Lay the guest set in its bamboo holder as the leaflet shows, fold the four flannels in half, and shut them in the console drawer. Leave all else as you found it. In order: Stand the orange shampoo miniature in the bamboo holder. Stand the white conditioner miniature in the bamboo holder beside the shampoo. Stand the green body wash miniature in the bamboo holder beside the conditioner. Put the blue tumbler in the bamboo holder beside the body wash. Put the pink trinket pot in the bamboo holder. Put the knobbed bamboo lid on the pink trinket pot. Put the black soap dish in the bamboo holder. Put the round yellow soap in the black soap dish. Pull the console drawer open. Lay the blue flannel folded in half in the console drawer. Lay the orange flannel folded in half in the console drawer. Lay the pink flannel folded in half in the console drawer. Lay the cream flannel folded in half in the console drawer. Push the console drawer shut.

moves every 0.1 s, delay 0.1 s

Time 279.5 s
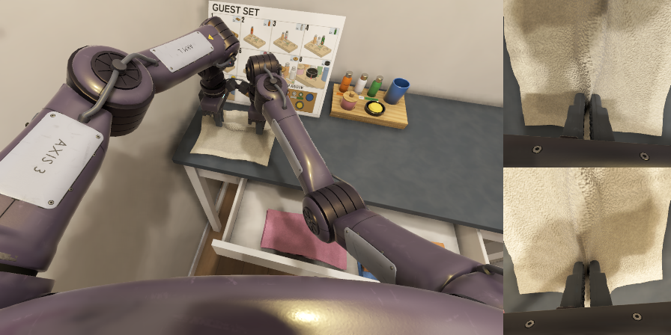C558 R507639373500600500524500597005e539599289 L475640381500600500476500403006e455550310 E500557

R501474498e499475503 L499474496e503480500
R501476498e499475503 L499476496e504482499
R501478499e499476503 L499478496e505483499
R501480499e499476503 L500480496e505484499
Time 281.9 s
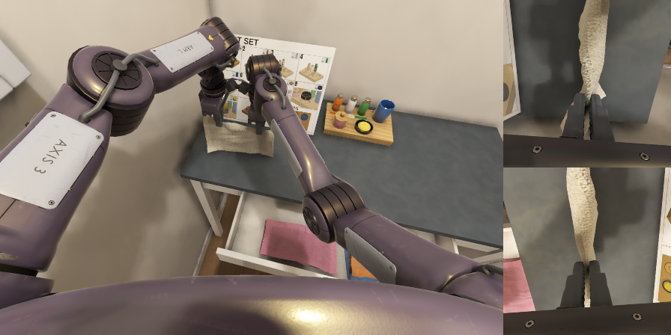C558 R507639373500600500524500597005e539599289 L475640381500600500476500403006e455550310 E500557

B499496494
B497486480
R503499498 B494473462
B492464449
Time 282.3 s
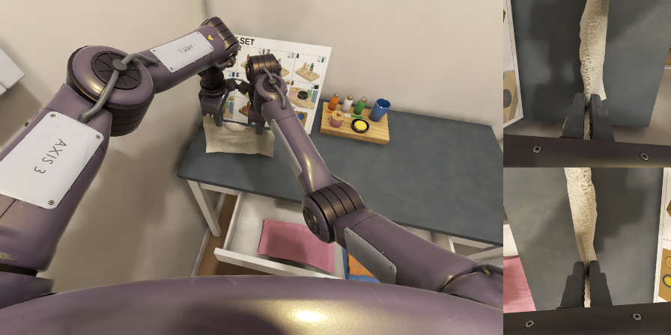C558 R508639373501600500524500597005e542599288 L476640381501600500477500403006e458550310 E500557

B491460445
B492463449
L495499495 B494472462
B497486480
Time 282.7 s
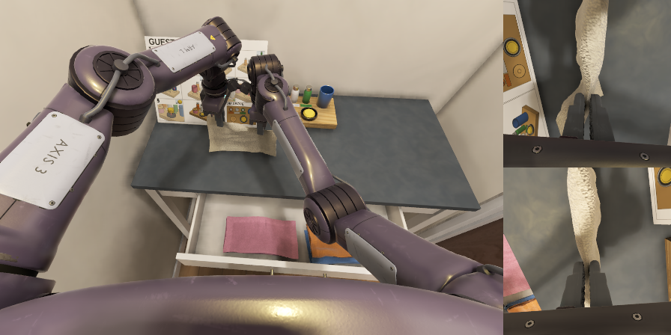C558 R507639372499600500524500597005e538599288 L475640381499600500476500403006e453550309 E500557

hold
hold
R498500500500500499500
hold
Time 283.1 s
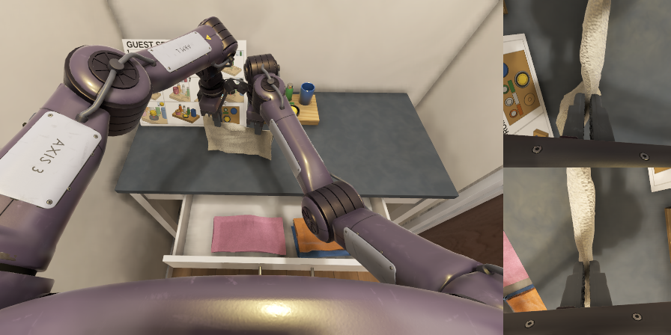C558 R506639373500600500524500597005e539599289 L474640381500600500477500403006e454550310 E500557

hold
hold
hold
hold
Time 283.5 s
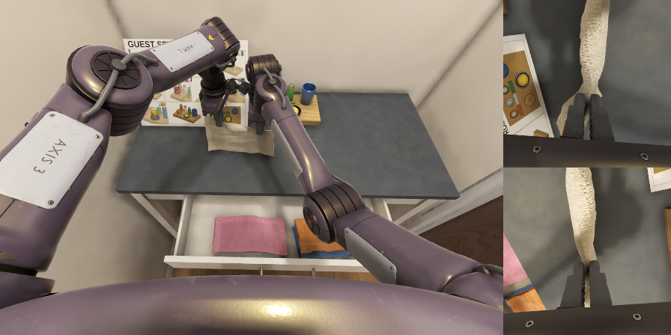C558 R507639373500600500524500597005e539599289 L475640381500600500476500403006e454550310 E500557

hold
L499499496
hold
L501498496
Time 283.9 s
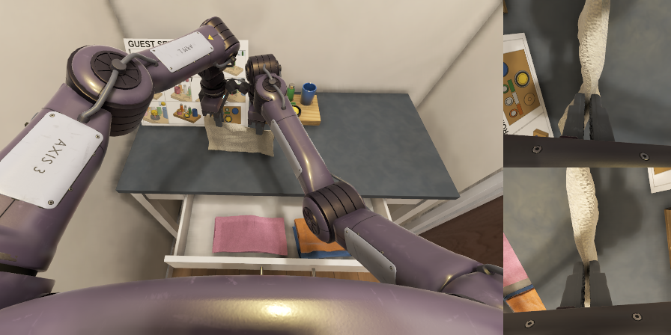C558 R507639373500600500524500597005e540599289 L475640381500600500477500403006e455550310 E500557

hold
L499499496
hold
hold
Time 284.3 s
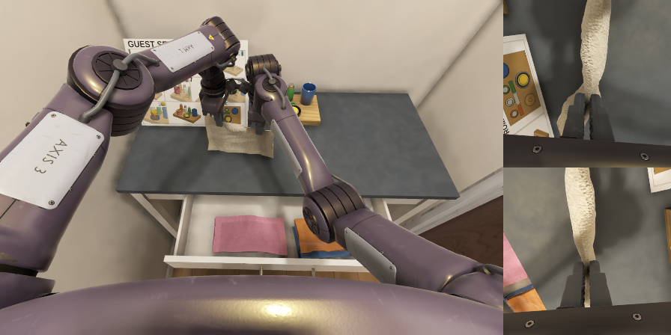C558 R507639373500600500524500597005e539599289 L475640381500600500477500403006e455550310 E500557

hold
hold
hold
hold
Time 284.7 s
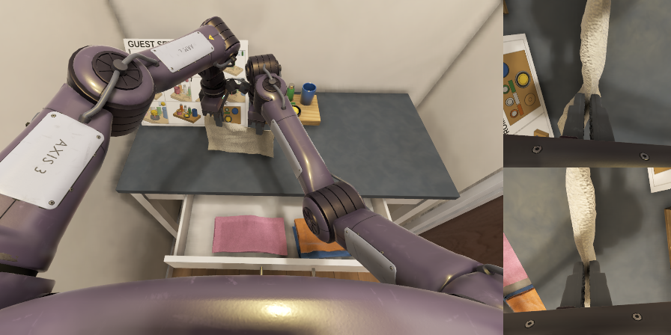C558 R507639373500600500524500597005e540599289 L475640381500600500477500403006e455550310 E500557

hold
hold
hold
hold
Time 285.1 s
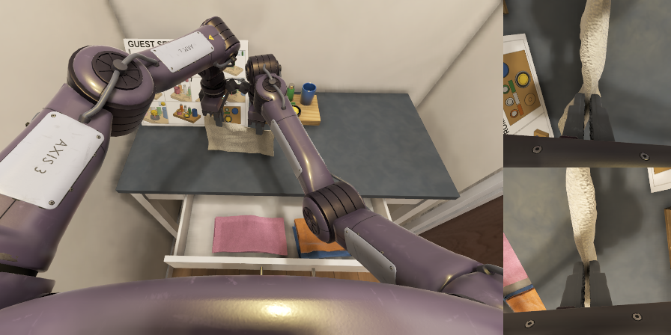C558 R507639373500600500524500597005e540599289 L475640381500600500477500403006e455550310 E500557

hold
hold
hold
hold
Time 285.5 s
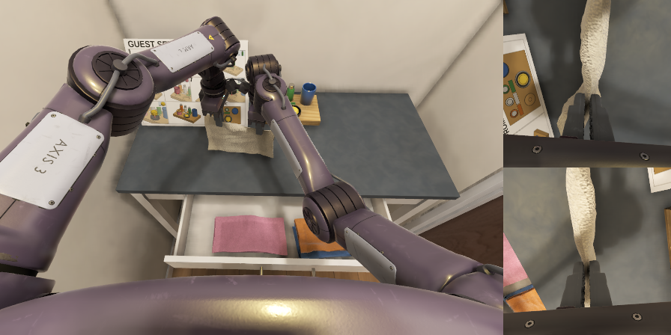C558 R507639373500600500524500597005e540599289 L475640381500600500477500403006e455550310 E500557

hold
hold
R502499495500499500500 L500500490500499500500
R503499490500498500500 L501500485500498500500
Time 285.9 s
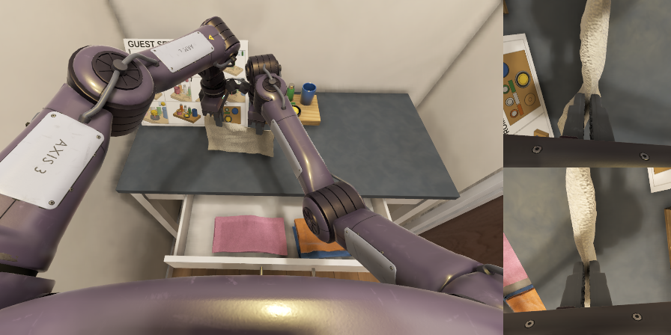C558 R507639372500600500523500597005e539599289 L475640381500600500477500403006e455550310 E500557

R505499486500496500500 L502499481500496500500
R506499483500495500500 L504498476500495500500
R507500481500495500500 L505499473500495500500
R507500480500495500500 L506499473500495500500
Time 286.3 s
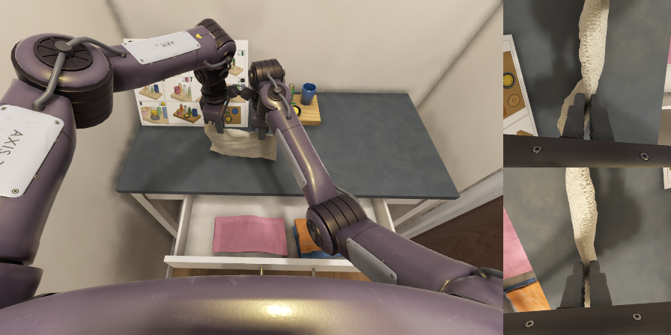C558 R510639367500600500517500599005e542604285 L477640373500600500483500401006e444547310 E500557

R507500480500495500500 L506499473500495500500
R507500480500494500500 L506499474500494500500
R507500481500494500500 L506499474500494500500e488498498
R506500481499494500500 L506500473500495500500e490494498
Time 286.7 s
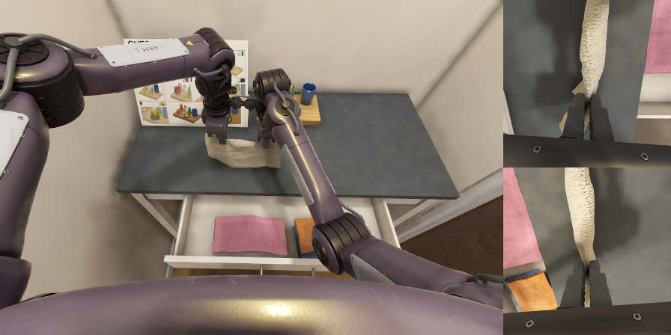C558 R513639358500600500509500600005e545610278 L480640361500600501492501400006e433546309 E500557

R506500480499495500500 L505500473500495500500e490496498
R506500478500496500500 L505501473499495500500
R505502476500497500500 L505502473
R504503475 L504502474
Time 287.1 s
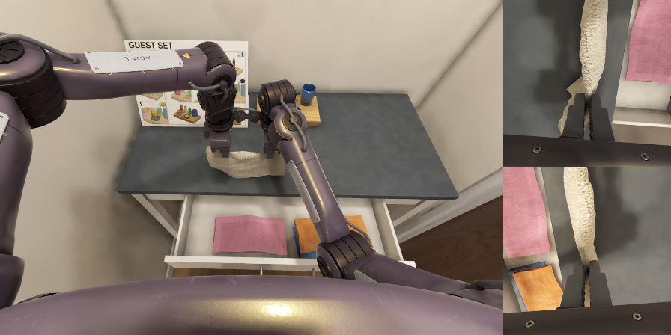C558 R515641350500600500502500600005e547615271 L482641350500600500499500400006e428545308 E500557

R503503474 L503503474
R503504474 L502504473
R502505474 L502505474
R501505474 L502505474
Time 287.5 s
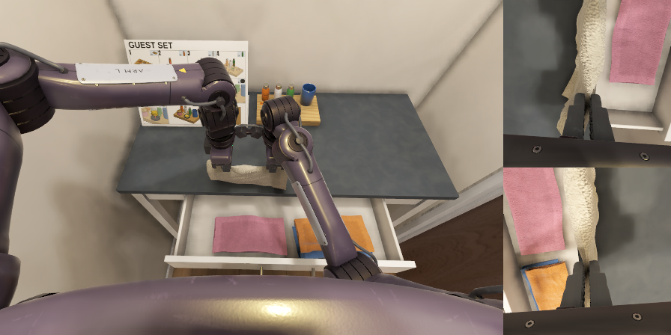C557 R517642339500600500501500600005e551619262 L483643339500600500499500400006e423546307 E500557

R501506474 L501506474
R501506474e509508483 L500506474e495502498
R501507474 L501507474
R500507474 L501507475
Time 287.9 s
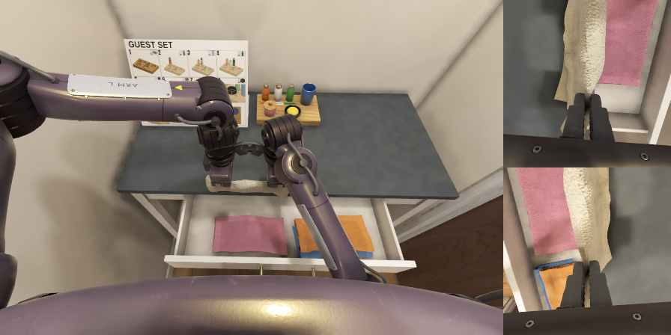C557 R517645327500600500501500600005e555622253 L484645328500600500499500400006e420547306 E500557

R500508475 L500508475
R501510477 L500510476
R501515483 L500514483
R500519491 L500518491
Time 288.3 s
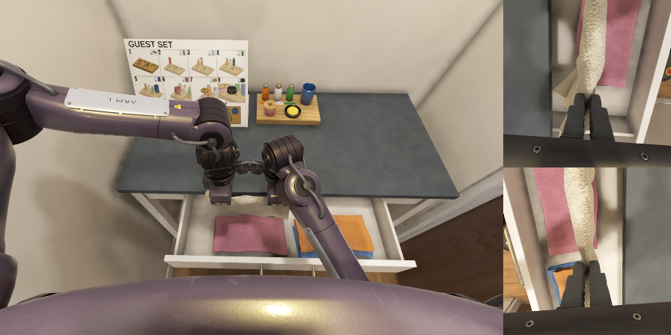C557 R517649318500600500501500600005e559624244 L484649318500600500499500400006e418550305 E500557

R501520504 L501520504
R501519513 L501519513
R500516516 L501516517
R500514515 L500514515
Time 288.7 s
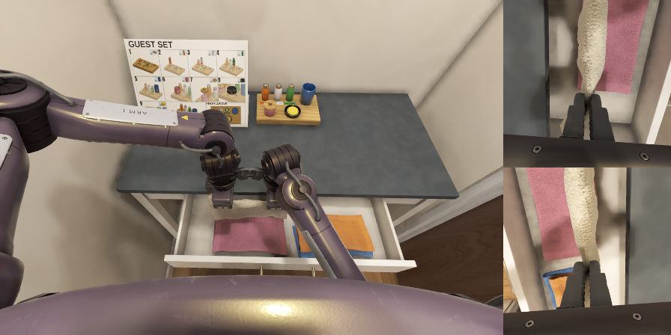C557 R517658320500600500501500600005e559624242 L484658321500600500499500400006e420555306 E500557

R501510512 L501510512
R501507508 L500507508
R500503504 L500503504
hold
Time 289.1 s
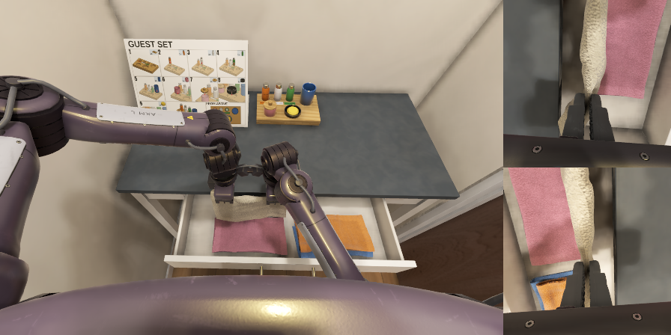C557 R517662325500600499501501600005e557623245 L484663326500600500499500400006e422558306 E500557

hold
hold
hold
hold
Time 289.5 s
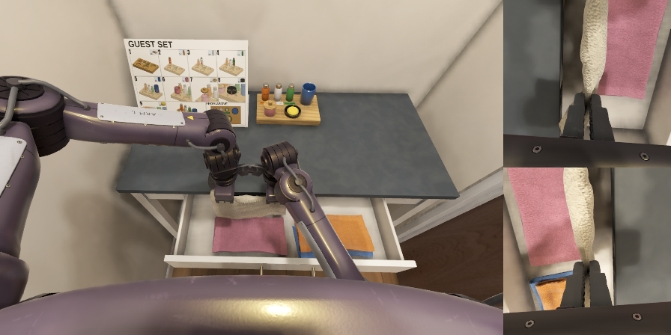C557 R517662325500600500501500600005e557623245 L484663326500600500499500400006e422558306 E500557

L501500501
L502500502
hold
hold
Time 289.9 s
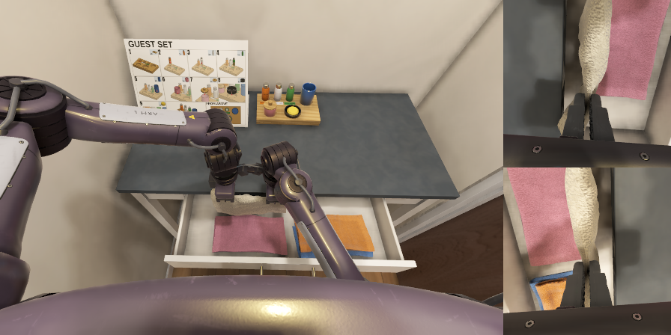C557 R517662325500600500501500600005e557623245 L485663327500600500499500400006e423558306 E500557

hold
hold
hold
hold
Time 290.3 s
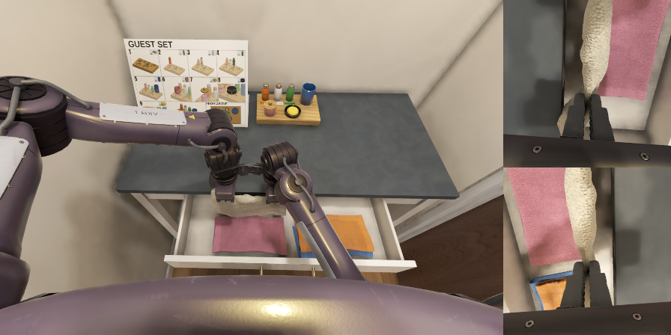C557 R517662325500600500501500600005e557623245 L485663327500600500499500400006e423558307 E500557

hold
hold
hold
hold
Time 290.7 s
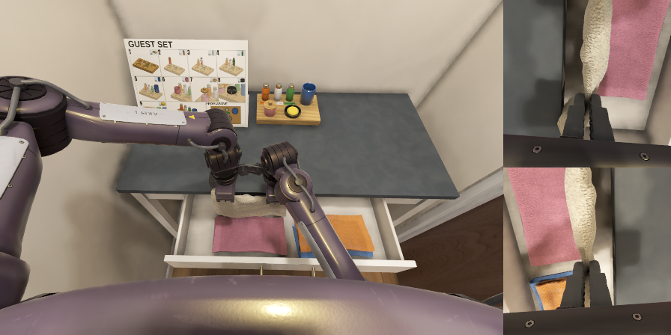C557 R517662325500600500501500600005e557623245 L485663327500600500499500400006e423558307 E500557

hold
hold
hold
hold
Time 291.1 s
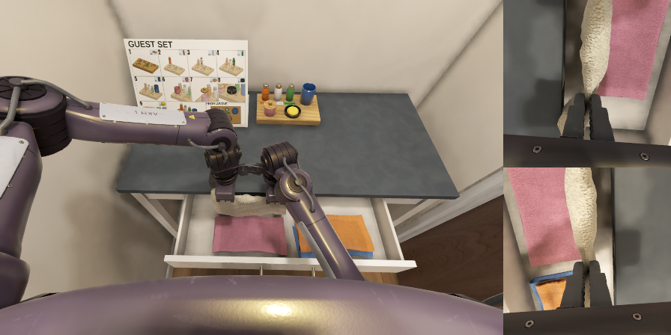C557 R517662325500600500501500600005e557623245 L485663327500600500499500400006e423558306 E500557

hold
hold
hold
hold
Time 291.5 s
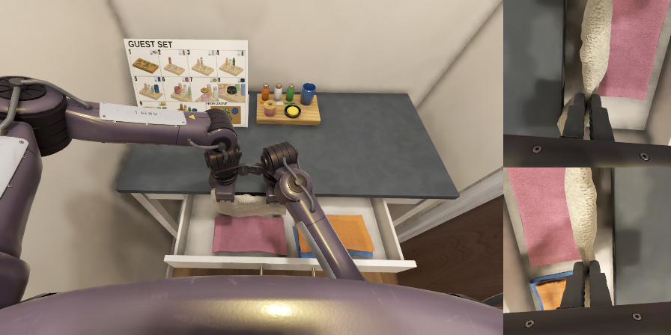C557 R517662325500600500501500600005e557623245 L485663327500600500499500400006e423558306 E500557

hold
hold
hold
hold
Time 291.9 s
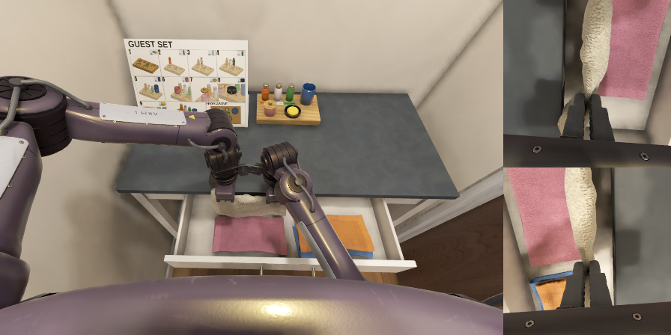C557 R517662325500600500501500600005e557623245 L485663327500600500499500400006e423558306 E500557

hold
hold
R501502500 L500502500
R501505502 L499505500
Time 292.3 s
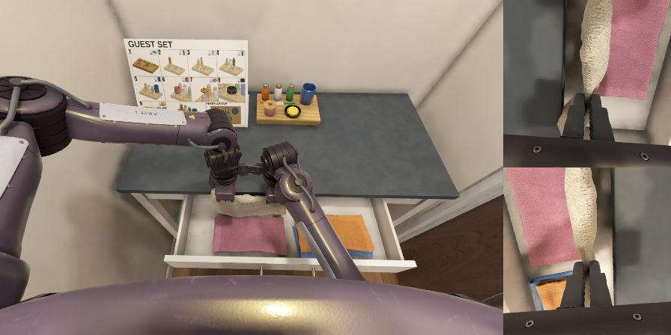C557 R517662325500600500501500600005e557623245 L485663327500600500499500400006e423558307 E500557

R500508502 L499508499
R500511501 L499510498
R501512498 L499511494
R501511494 L500510490
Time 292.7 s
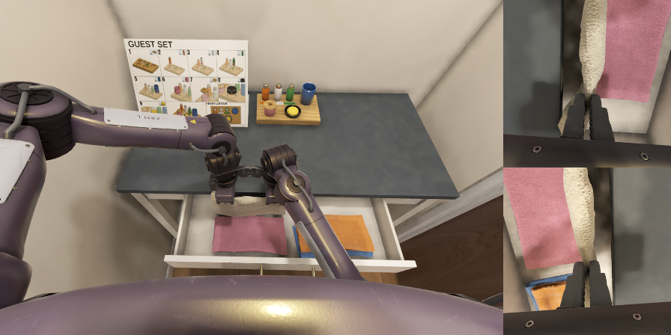C557 R518667326500600500501500600005e557623245 L484667326500600500499500400006e424560306 E500557

R500510490 L500509488
R500510488 L500509487
R500509488 L500509488
R500509488 L500509488
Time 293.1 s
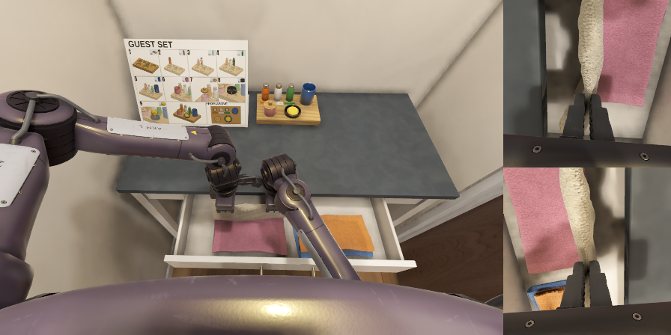C557 R518672323500600500501500600005e558624242 L484672322500600500499500400006e423563306 E500557

R500509488 L500509488
R500508487 L500508488
R500508487 L500508488
R500509488 L500509488
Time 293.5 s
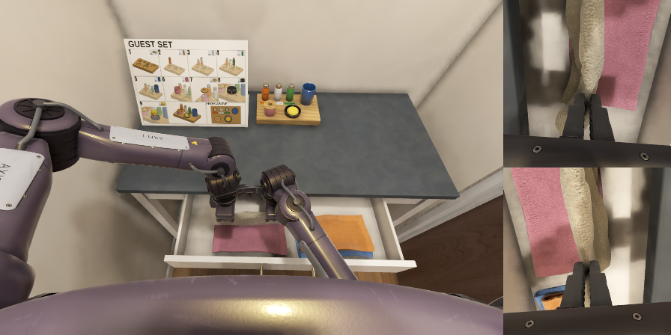C557 R518676317500600500501500600005e560624238 L484676317500600500499500400006e423566305 E500557

R500509488 L500509488
R500509488 L500509488
R500509488 L499509487
R500509488 L499509488
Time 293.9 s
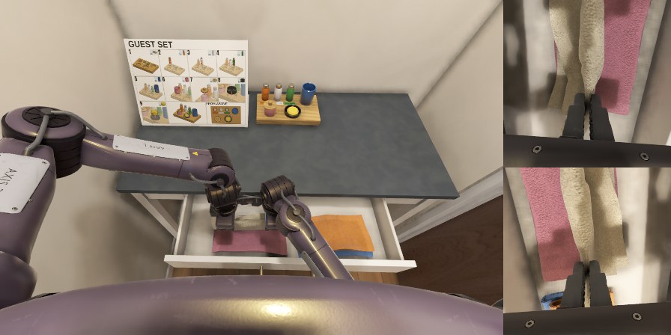C557 R517680312500600500501500600005e562624234 L484680312500600500499500400006e423569304 E500557

R500509489 L500509488
R500509488 L501509488
R500509488 L500508488
R500509488 L500509488
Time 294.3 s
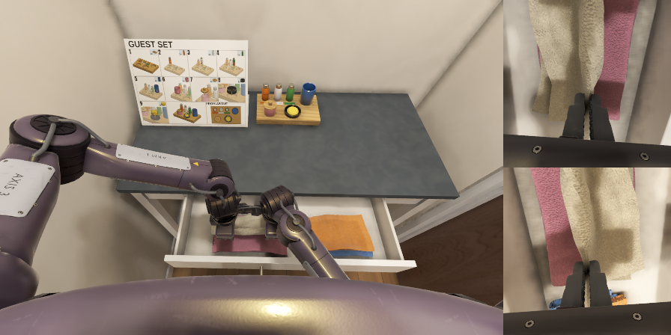C557 R517684308500600500501500600005e564623230 L484684307500600500499500400006e423572303 E500557

R500509488 L500509488
R500509489 L500509489
R500508489 L500508488
R500507489 L499507490e502503499
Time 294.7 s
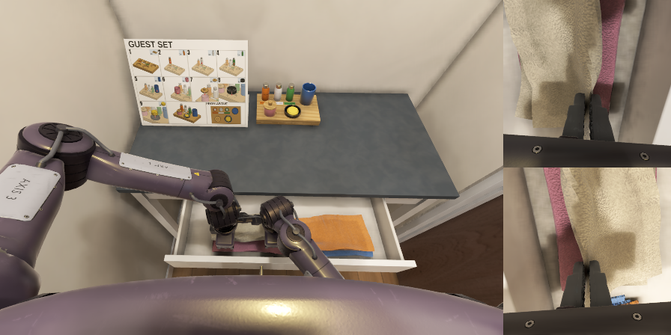C557 R517689303500600500501500600005e566623227 L484689302500600500499500400006e423576302 E500557

R500506491 L500505492e502502500
R500504494 L500504494e500503499
R500502497 L500502496e501501500
hold
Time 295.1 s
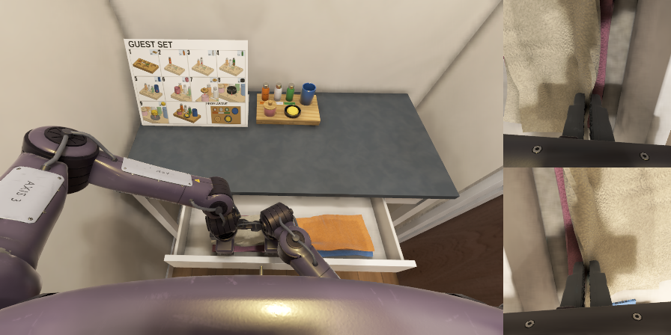C557 R517691300500600500501500600005e567622225 L484691299500600500499500400006e424577302 E500557

hold
R500499499
R500499499500500500519 L500500499500500500518
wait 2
L500499499
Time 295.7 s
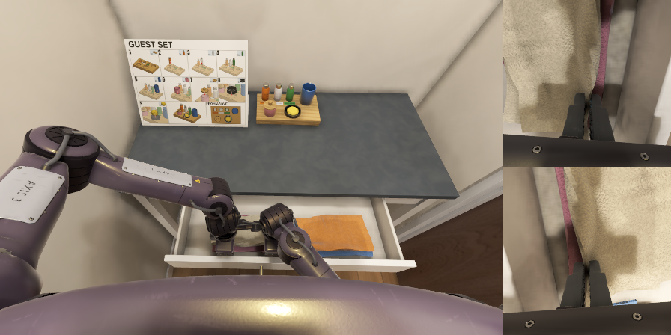C557 R517691300500600500501500600005e567622225 L484691299500600500499500400006e424577302 E500557

hold
hold
hold
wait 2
R500498494 L500498497
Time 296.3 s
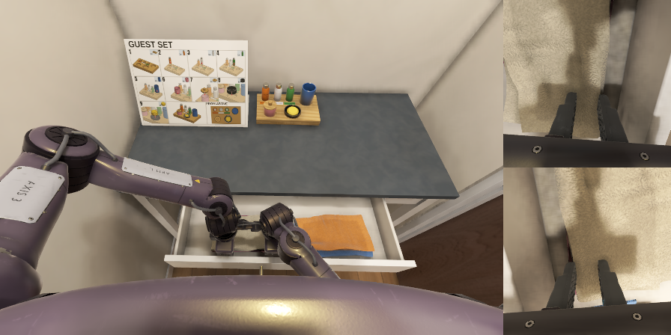C557 R517691300500600500501500600024e567622225 L484691299500600500499500400024e424577302 E500557

R500497490 L501496495
R500495488 L501494495
R500492488 L500492495
R500487493 L500487497
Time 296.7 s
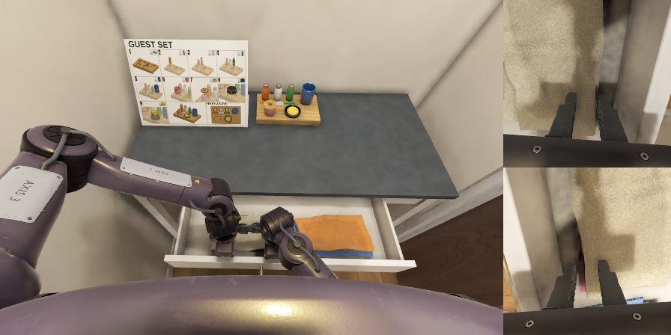C557 R517689296500600500501500600024e569622223 L484689297500600500499500400024e423577302 E500557

R500481498 L500481499
R500477501 L500477502
R500475503 L500475503
R500475504 L500474504
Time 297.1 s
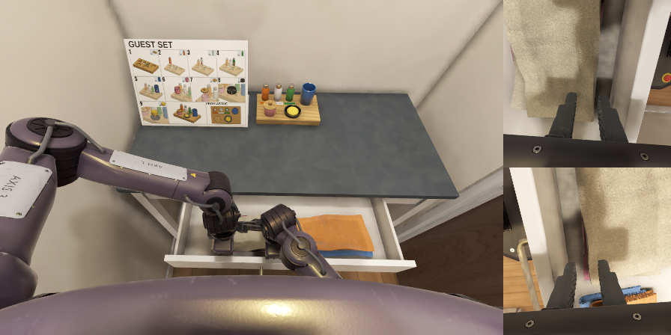C557 R517681295500600500501500600024e571621222 L484681297500600500499500400024e421573303 E500557

R501475504 L500475503
R500475503 L500475503e497485503
R500476503e500501508 L499477503e498484503
R500485502e501501507 L500486502
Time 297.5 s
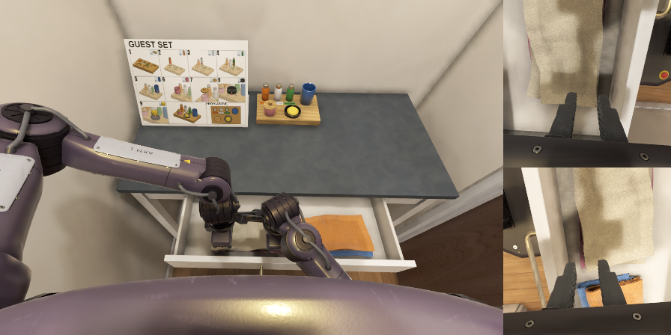C557 R517670297500600500501500600024e571622224 L484670299500600500499500400024e419567304 E500557

L500495500
hold
hold
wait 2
R502500493
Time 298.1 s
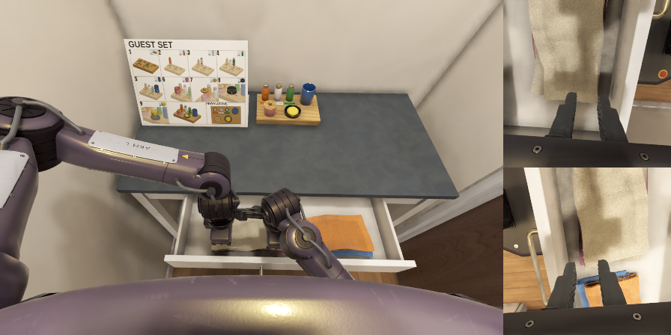C557 R517668298500600500501500600024e571622226 L484667300500600500499500400024e418564304 E500557

R505500487501500500500
R507500482503500500500
R509500479506500500500
R510500477510500500500
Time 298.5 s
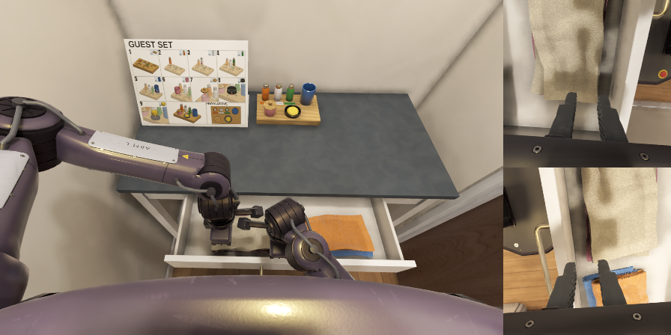C557 R520668292500600503501497600024e576620222 L484668300500600500499500400024e418564304 E500557

R510500476512500500503
R509500478512499500500
R507500481510499500500
R506500483509500500500
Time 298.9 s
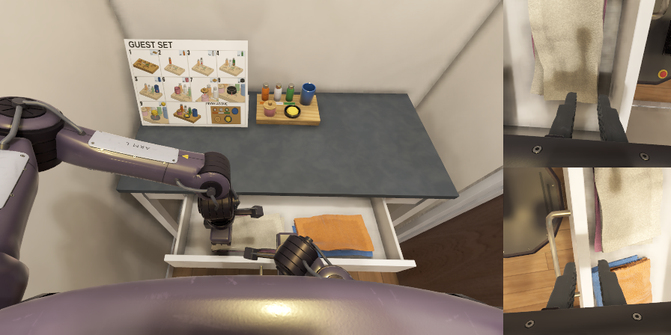C557 R524668283500598521500479598024e600610227 L484667300500600500499500400024e418564304 E500557

R505501485507500500500
R503501488505500500500
R502501488504500500500
R502501488504500500500
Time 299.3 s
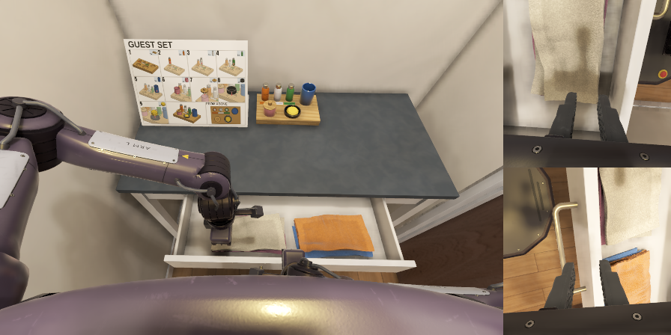C557 R526668277500595531501469595027e613598251 L484668300500600500499500400024e418564304 E500557

R503501487505500500500e494480550
R505503487506500500500e484478556
R507506487506500499500e472480557
R507507487506500499500e465486549
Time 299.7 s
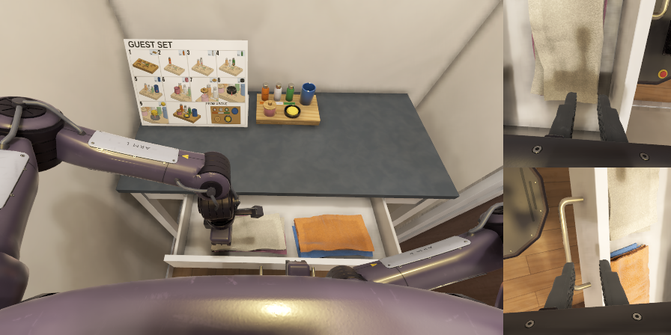C557 R528669272500592539501461592027e609589276 L484667300500600500499500400024e418564304 E500557

R508509487506500499500e462492538
R508516488506500499500e462499527
R508523490504500499503e468507514
R506525495502500500500e480509505
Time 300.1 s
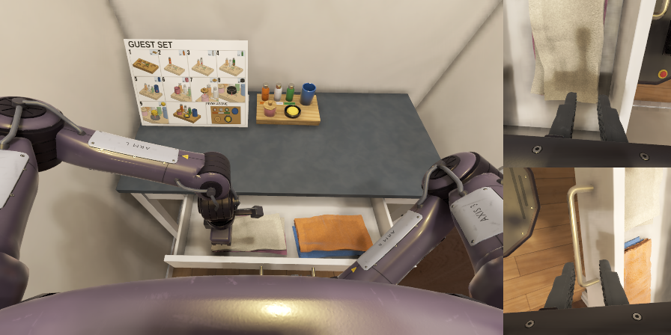C557 R531675267500588547501453588027e591584295 L484667300500600500499500400024e418564304 E500557

R504522500
R502517504
R501512504
R500505502
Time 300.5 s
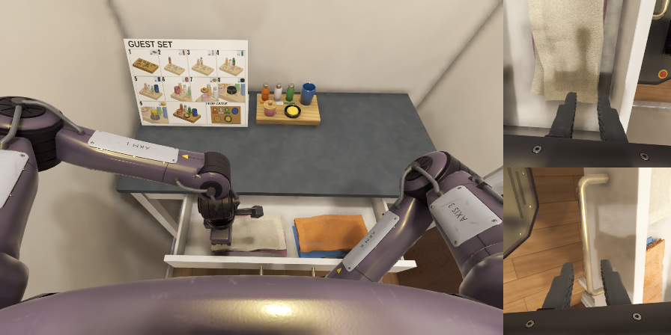C557 R533684268500588548501452588030e583587297 L484667300500600500499500400024e418564304 E500557

hold
hold
hold
hold
R500505502
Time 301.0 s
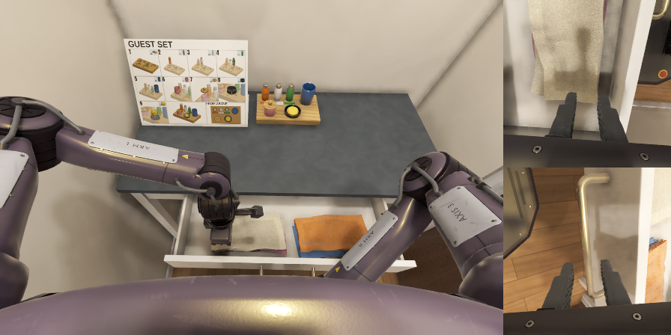C557 R533685269500588548501452588030e582587297 L484667300500600500499500400024e418564304 E500557

R500510505
R500511506e491501501
R500511505e486501503
R499511505e481502503
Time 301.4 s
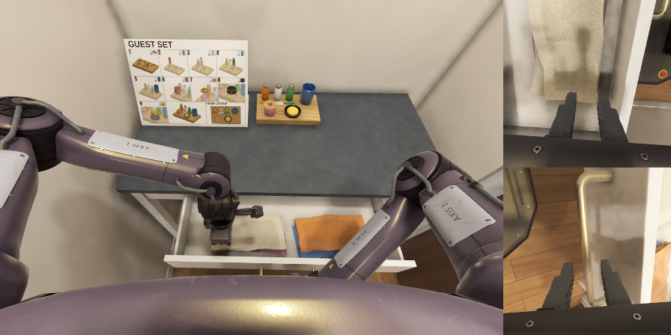C557 R533689271500588548501452588030e580588298 L484667300500600500499500400024e418564304 E500557

R499509505500500499500e479503504
R500505503e487502502
R500501501e496500501
hold
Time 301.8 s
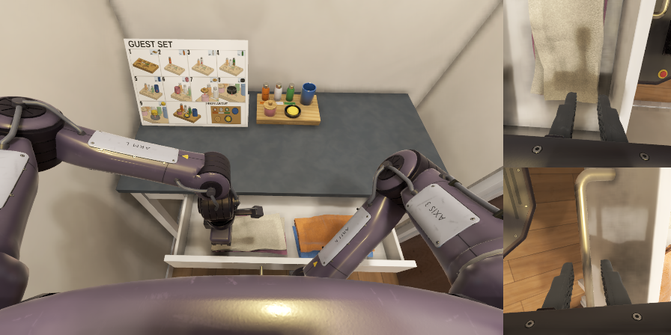C557 R533693273501588548500452588030e572589299 L484667300500600500499500400024e419564304 E500557

hold
hold
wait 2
R500500500
Re496498501
